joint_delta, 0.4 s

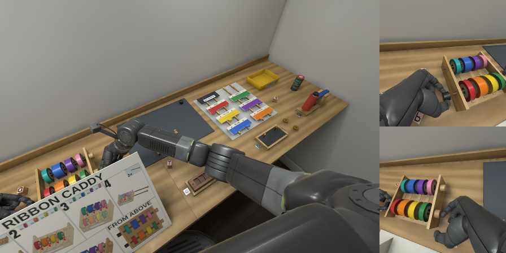R joints 44 -2 -57 65 56 -61 57, 439 183 70, -51 60 -61, 84 21 -50, 22, tips 15 21 124, 15 72 125, 6 43 74, -10 40 66, -21 39 59. L joints 42 79 -79 83 141 -27 -10, 402 423 57, -6 -68 -73, -94 -20 26, 8, tips 16 -31 124, 15 -62 125, 6 -45 63, -10 -43 56, -22 -41 51. Torso joints 380. Base. Head -20 50. Camera 64 -23 668, 60 -22 -77, -34 -94 0

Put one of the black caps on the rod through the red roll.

R503500495498504502502499t500500500i500500500m500500500r500500500l500500500 L516493487523457519549492t502483495i502515495m500500500r500500500l501501500 B500500500
